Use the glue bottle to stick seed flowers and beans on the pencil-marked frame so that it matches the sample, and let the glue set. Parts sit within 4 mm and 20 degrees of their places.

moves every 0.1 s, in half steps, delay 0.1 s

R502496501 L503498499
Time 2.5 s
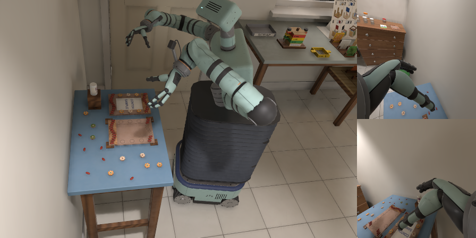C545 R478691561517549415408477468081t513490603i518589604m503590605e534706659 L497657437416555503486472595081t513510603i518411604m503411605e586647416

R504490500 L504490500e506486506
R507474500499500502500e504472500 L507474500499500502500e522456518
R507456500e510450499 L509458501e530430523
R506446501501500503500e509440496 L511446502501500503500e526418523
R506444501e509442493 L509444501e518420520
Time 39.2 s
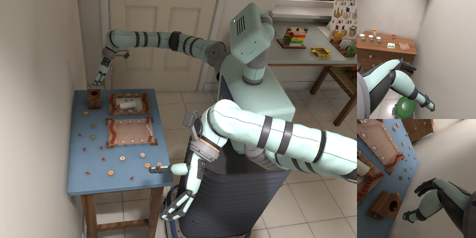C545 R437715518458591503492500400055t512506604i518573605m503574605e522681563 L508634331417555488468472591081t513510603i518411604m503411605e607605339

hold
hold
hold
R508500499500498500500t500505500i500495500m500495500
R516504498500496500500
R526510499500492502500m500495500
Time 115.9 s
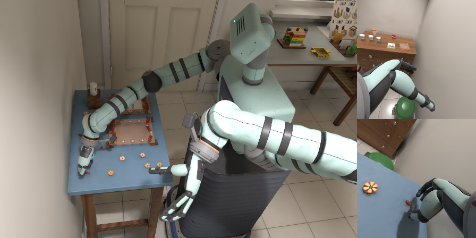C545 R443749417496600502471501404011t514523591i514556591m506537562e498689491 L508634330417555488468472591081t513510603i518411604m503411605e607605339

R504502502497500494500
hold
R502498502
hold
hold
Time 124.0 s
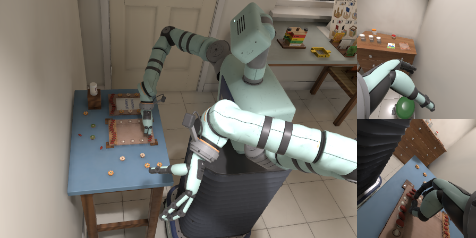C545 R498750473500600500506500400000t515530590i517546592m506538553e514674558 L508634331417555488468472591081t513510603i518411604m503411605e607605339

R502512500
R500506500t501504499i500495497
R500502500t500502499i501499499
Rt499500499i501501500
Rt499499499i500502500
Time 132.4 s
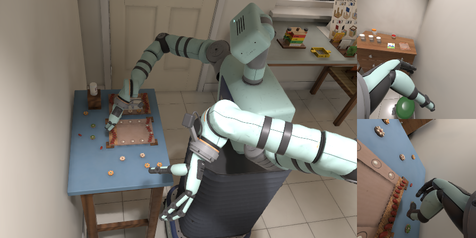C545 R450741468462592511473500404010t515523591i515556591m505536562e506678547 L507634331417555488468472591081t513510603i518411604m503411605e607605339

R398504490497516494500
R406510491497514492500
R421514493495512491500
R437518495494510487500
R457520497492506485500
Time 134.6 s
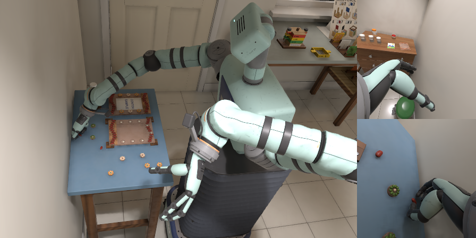C545 R424754465483598510450500413010t515523591i515555591m505536562e497685521 L507634331417555488468472591081t513510603i518411604m503411605e607605339

hold
hold
Rt500503500i500498501
Rt500505500i500496501
hold
Ri500496500
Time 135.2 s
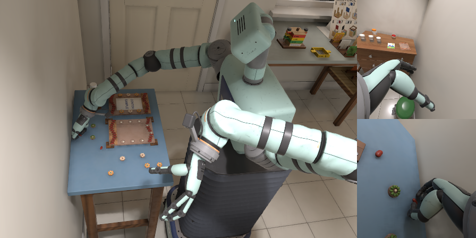C545 R424755464483598510450500414006t514527590i515554591m506536562e497685521 L508634331417555488468472591081t513510603i518411604m503411605e607605339

Ri500496500
Ri500496501
Rt500501500i500496501
Rt500502500i500496501
Rt500503500i500496501
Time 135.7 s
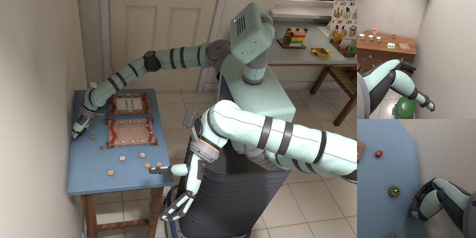C545 R424755464483598510450500414001t514529590i515549591m506536562e497685521 L508634331417555488468472591081t513510603i518411604m503411605e607605339

Rt500501500i500500501
Ri500499499
Rt501503498i501497498m500500498
Rm500500497
hold
Rt500504499i500496499m500500497
Rt500504498
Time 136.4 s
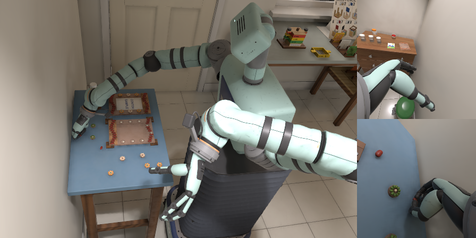C545 R424755465483598510450500414000t515530590i516547591m506536559e497685521 L508634331417555488468472591081t513510603i518411604m503411605e607605339

Rt501505498i501495498m500500497
hold
R502496502502500502500
R506486503504498504500m500500498
R513470505505496509500
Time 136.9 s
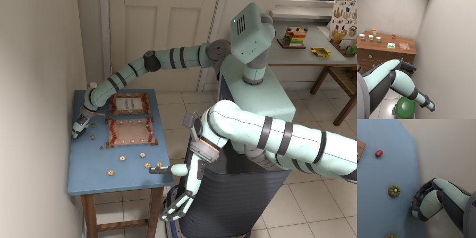C545 R424754465482598511450500413000t515530590i516547591m506537556e496684522 L507634331417555488468472591081t513510603i518411604m503411605e607605339

R521458506508494515500t500504498i500496498m500500498
R544454511508490517500t500503499i500497499m500501499
R567454518508484515500t500504498i500496498e516464571
R586462526507478511500m500501499
R598472529505474507500t501505498i501495498
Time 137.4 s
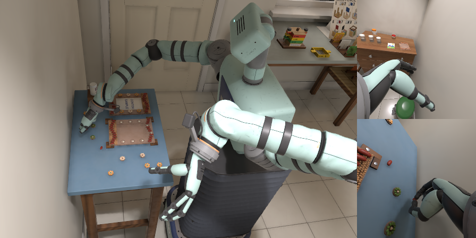C545 R432744467468594515457500410000t515530590i516547591m506537554e499676535 L508634331417555488468472591081t513510603i518411604m503411605e607605339

R604480530503472506500t501506497i501494497
R606488532500472502500
R606494532500470500500
R606498532500470498500
R606502532500472496500
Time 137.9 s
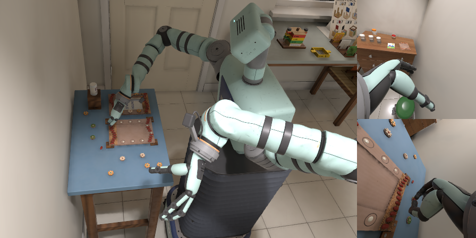C545 R463739477459591506484500401000t515530590i515547592m506538553e513669559 L508634331417555488468472591081t513510603i518411604m503411605e607605339

R604504530499472494500
R604508530501472492500
R602512530501472490500
R590516526500474484500
R573520522502480480500
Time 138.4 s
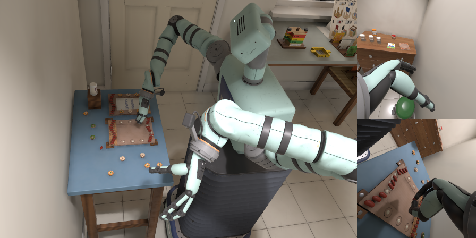C545 R490742485464593496510500401000t515530590i515547592m506538553e523660568 L508634331417555488468472591081t513510603i518411604m503411605e607605339

R550522514504486479500
R529520507504492481500
R512514503502496486500
R506508501503498492500t500504499i501495498e482496486
R502502500502500496500t500502499i501497498m500500501
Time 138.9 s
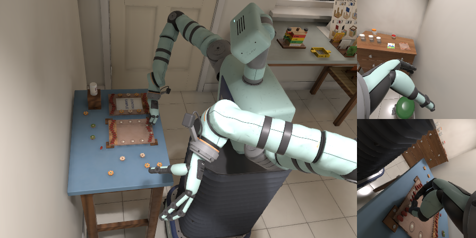C545 R500747488479598496520500402000t515530590i515547592m506538553e519657565 L507634331417555488468472591081t513510603i518411604m503411605e607605339

Rm500500502
Rm500499502
R502498500m500499502
hold
hold
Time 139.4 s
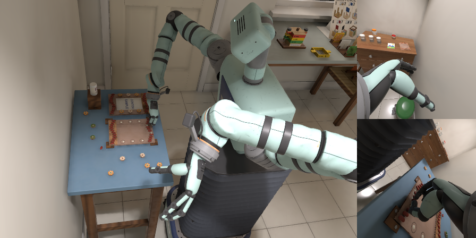C545 R500748488481598496519500402000t515530590i516547591m506537555e519657565 L507634331417555488468472591081t513510603i518411604m503411605e607605339

R502502500
R504508502
R504514502
R502518502500498500500
R500516502
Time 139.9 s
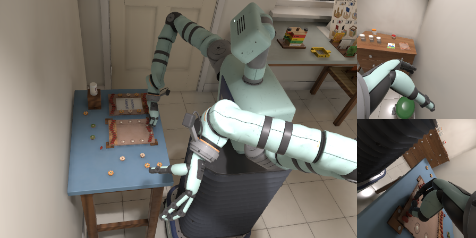C545 R501750488481598496520500402000t515530590i516546591m506537556e518658564 L508634331417555488468472591081t513510603i518411604m503411605e607605339

R502510500t500502499i500498499
Rt500501500i500499500
Rt500499500i500501500
Rt500498500i500502500
Rt500498500i500502500
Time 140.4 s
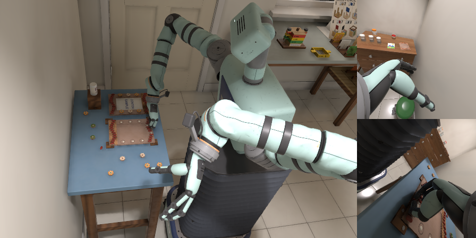C545 R500753488481598496520500402001t514529590i516547591m506537556e517660564 L508634331417555488468472591081t513510603i518411604m503411605e607605339

Rt500497500i500503500
Ri499505500m500500503
Rm500500505
hold
hold
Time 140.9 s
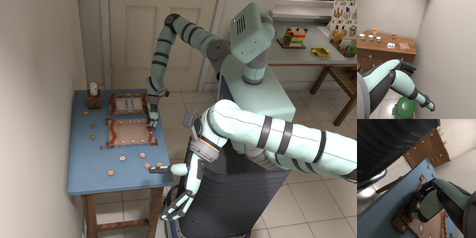C545 R500753488481598496520500402006t514526590i515553591m506537560e517660564 L508634331417555488468472591081t513510603i518411604m503411605e607605339

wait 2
R506496501
R510494503
R514494502
R516496502m500500501
R514500500
